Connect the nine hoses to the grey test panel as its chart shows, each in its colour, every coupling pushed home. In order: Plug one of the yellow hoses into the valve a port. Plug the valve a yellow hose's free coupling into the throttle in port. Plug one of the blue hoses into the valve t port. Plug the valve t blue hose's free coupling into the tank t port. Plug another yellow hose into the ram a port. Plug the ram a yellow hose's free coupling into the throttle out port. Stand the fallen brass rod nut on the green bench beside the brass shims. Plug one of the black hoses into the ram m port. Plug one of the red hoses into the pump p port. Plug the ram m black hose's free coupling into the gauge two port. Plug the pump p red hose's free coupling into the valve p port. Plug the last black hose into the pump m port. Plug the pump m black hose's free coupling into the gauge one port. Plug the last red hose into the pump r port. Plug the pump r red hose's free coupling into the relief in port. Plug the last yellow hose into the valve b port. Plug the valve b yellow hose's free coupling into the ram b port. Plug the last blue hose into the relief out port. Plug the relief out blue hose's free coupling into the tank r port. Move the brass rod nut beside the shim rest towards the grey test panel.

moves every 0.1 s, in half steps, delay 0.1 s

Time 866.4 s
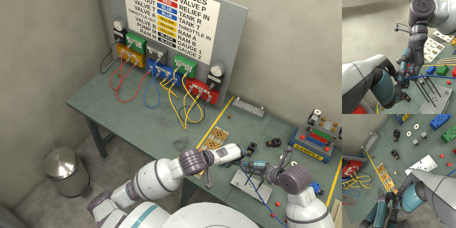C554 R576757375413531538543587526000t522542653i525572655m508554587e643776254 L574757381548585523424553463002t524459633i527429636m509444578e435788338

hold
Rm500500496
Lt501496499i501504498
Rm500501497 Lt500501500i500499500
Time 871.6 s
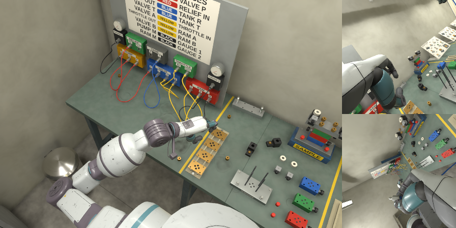C554 R662667317417456533483577561001t522542653i524572654m508556578e666754221 L541742403548585523424553462019t524470633i525414635m509445592e401762342

R527446479e522464511
R520442487e523464515
R506440497
R489440508
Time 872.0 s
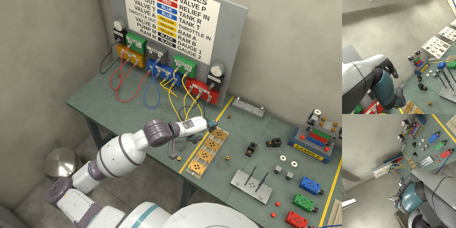C554 R670657312417456533483577561001t522542653i524572654m508556578e671746222 L541742403548585523424553462019t524470633i525414635m509445592e401762343

R470452517
R456470527
R449486535
R447496537
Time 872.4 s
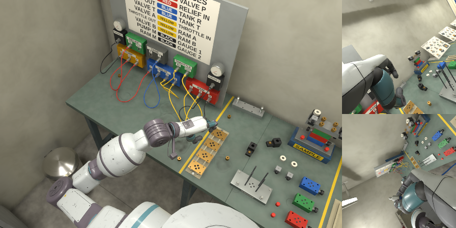C554 R665645315416456533483577561001t522542653i524572654m508556578e674740226 L541742403548585523424553462019t524470633i525414635m509445592e401762343

R445504537e489518522
R445506535
R445504535
R447504535
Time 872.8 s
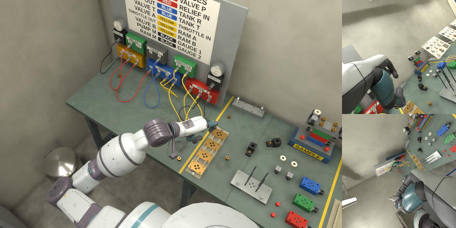C554 R653645323416456532483577561001t522542653i524572654m508556578e673742231 L541742403548585523424553462019t524470633i525414635m509445592e401762343

R447504535
R447504537
R451504534
R458504527e494510523
